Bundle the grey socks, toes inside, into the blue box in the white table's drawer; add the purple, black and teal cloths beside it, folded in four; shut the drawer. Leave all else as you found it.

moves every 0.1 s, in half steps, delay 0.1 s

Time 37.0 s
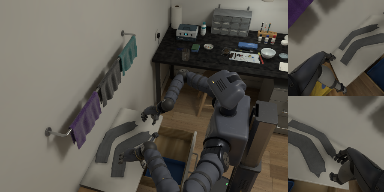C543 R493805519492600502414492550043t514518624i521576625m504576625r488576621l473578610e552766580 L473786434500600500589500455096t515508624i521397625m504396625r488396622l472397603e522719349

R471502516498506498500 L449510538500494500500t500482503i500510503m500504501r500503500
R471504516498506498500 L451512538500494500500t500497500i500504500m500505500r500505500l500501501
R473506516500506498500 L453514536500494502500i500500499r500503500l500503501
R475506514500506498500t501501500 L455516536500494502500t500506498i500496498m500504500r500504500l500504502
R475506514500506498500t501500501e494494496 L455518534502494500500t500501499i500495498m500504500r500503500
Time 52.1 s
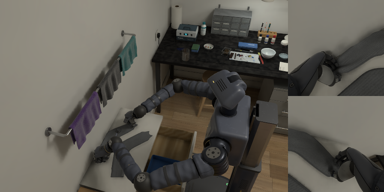C543 R462830535500600499436501577015t516535623i520564624m504567624r488563621l473565610e542775567 L424830471499600501598501479013t516463622i521436624m504435624r488437622l473435609e489770396

R500506500t502521491i500489496m500493498r500499500l500499500 Lt502476490i499514496m500508498r500502500l500502500
Rt501514494i500492498m500494499r500498500l500498500 L502508498t501488495i500508498m500505499r500503500l500503500
R500504500t500506498i500495499m500497500r500497500l500497500 Lt501494498i500507498m500503500r500503500l500503500
Rt500501501i500496500m500500501 Lt500498500i500505499m500502500r500503500l500503500
R498506500t500498502i500497500r500497500l500497500 Lt499502501i500503499m500501500r500503500l500503500
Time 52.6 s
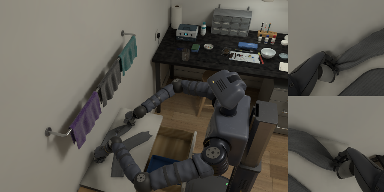C543 R462830536500600499436500577000t516545620i521560624m504560623r488560621l473562610e542775567 L424830471499600501598501479000t517454620i521440624m504440624r488441622l473439609e489770396

Rt500496502i500498500r500497500 Lt499504502i500501500
R500508500t500496502i500499500m500500501r500498500 Lt499504502m500500501
Rt500493502i500501501m500501501r500501500l500501500 Lt499506502i500499501m500499501r500498500l500498500
Ri500503501m500502501r500499500l500499500 Lt500506502i500497501m500498501r499500500l500499500
Rt500500501i500500501m500501500 Lt500497499i500501500m500500501r500501500l500501500
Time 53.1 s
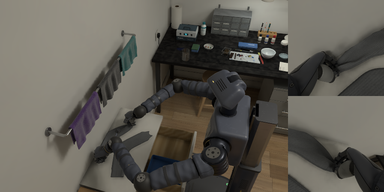C543 R462830536499600499436500577005t516540622i521559624m504561624r488559621l473561610e542775567 L424830471499600501598501479006t515461623i521440624m504440624r488442622l473439609e489770396

Rt500506498i500497499m500499500 Lt501489497i500504499m500502500r500501500
Rt500507498 Ll500501500
Rt501512495i500494497m500496499l500499500 Lt502485494i500508498m500504499r500501500
Rt502516493i500492497m500496499 Lt502484493i500509497m500505499l500501500
Rt503525487i499486495m501494498 Lt503475486i499515494m500508497
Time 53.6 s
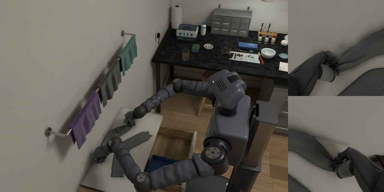C543 R462830536499600499436500577000t516544621i521558624m504558624r488557621l473559610e542775567 L424830471499600501598501479000t516455622i521441624m504442624r488443621l473441609e489770396

Rt505531482i499481493m501493497 Lt503476487r500501500l500502500
R498508500t505531481i499480492m500493497r500499500l499499500 Lt505470482i499519492m501509496
Rt505531481i498479491m500492497r500498500l499498500 Lt506469480i500520491m501509496r500502500
Rm500491496r500497500 Lt506468480i500521491
Rt506529482m501490496l500498500 Lm500509496l500501500
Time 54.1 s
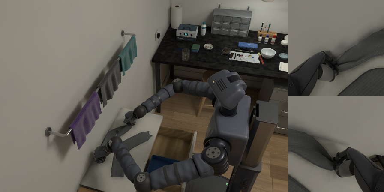C543 R462830535499600499436500577000t513549620i522557624m503558624r488555621l472557610e542775567 L424830471499600501598501479000t517451620i527443624m504444624r488445622l472443609e489770396

Rt507528482i498480491 Lr500501500
Ri499479491 Li491516493m501510496r500501500l500501500
R500510502m501489495r500499500 Lt503471481l500501500
Ri498479490 Li492517492r500501500
Rt508529482l500499500 Li495519491
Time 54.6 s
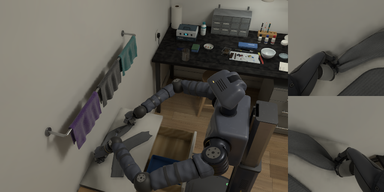C543 R462830535499600499436500577000t512550620i520557625m503558624r488554621l472556610e542775567 L424830471499600501598501479000t516449620i524443624m504444624r488447621l472445609e489770396

Li497520491
Rm501488495
hold
hold
R498502500t507528481 L498504500
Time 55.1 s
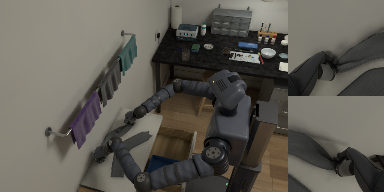C543 R462830535499600500436500577000t514550620i524556625m504559625r488553621l472555610e542775567 L425830471499600501598501479000t515449620i524443625m505442625r488447621l472445609e489770396

R498494500 L500494500
R500482500 L500482500m500513494l500501500
R504470498 L502470498500498498500
R506466498502500500500 L506464496
R506466498 L506466496
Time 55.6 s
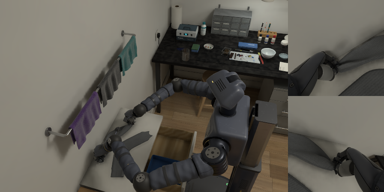C543 R463824535500600500436500577000t514550620i524556625m504558625r488553621l472555610e542773568 L425823470500600500598500480000t515449620i524443625m504442625r488447621l472446609e489768395

R506470496 L506472496
R506474494 L508476495
R508478495 L508476493498500498500
R509480493500500498500 L509478491
R511482493 L511480491i496521490
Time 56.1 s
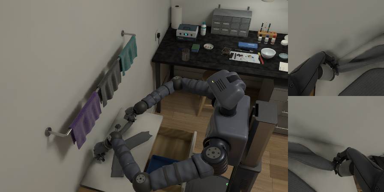C543 R465817533501600500436500577000t514550620i524556625m504558625r488553621l472555610e542771568 L427817469501600499598499480000t514449620i524443625m504442625r488447621l472446609e489765392

R511482489500498500500 L513484489
R513484485 L515484485500498500500
R517484483e498488502 L519484482
R519484480500498500500 L521484480500498500500t508472482
R519486480 L520486478e506488473
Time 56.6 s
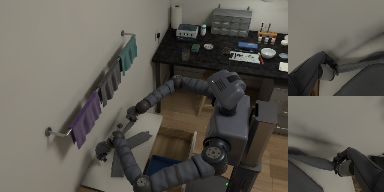C543 R469813529500600500434500576000t514550620i524556625m504558625r488553621l472555610e541769569 L432813464501600500598499481000t512449619i520442625m503442625r488447621l472446609e490763387

R518490478500498500500 L522488478500498500500e508490471
R520490478 L522490478e508492473
R521492480500498498500 L522494478500498498500
R521496480 L522496478
R521498480 L523498480500498500500
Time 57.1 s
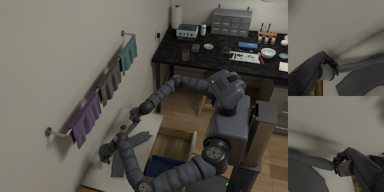C543 R475811524501600500433501575000t514550620i524556625m504558625r488553621l472555610e541768568 L438811458501600500598499483000t512449620i520442625m503442625r488447621l472446609e492761379

R519500480 L521500480500498500500
R519502482 L521502480
R519504482 L523504480500498500500
R519506482 L521506482
R517506485 L517506485
